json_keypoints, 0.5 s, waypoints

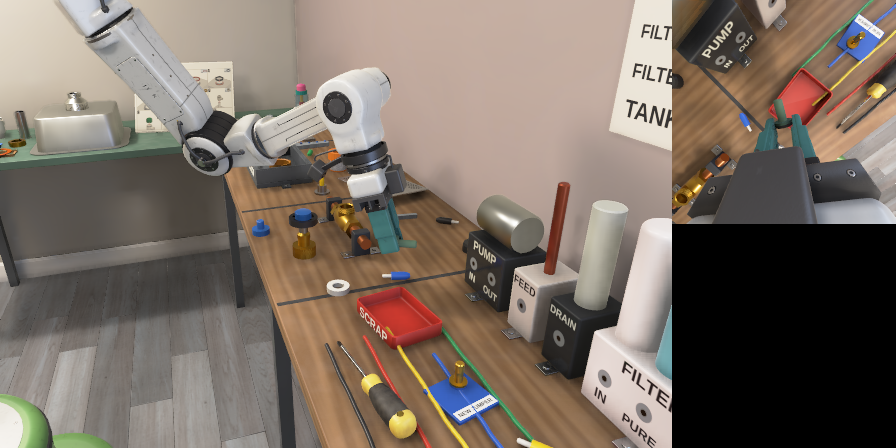R 742 -295 128, 24 -17 -95, -59 -81 0, 23. Camera 408 -967 497, 31 86 -41, 94 -35 -1
{"arm": {"points": [712.9, -274.0, 242.8, 754.6, -277.5, 128.3, 729.4, -312.3, 128.2]}}

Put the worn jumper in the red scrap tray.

{"arm": {"points": [730.8, -313.5, 172.4, 751.0, -318.4, 53.8, 737.6, -333.3, 53.8]}}
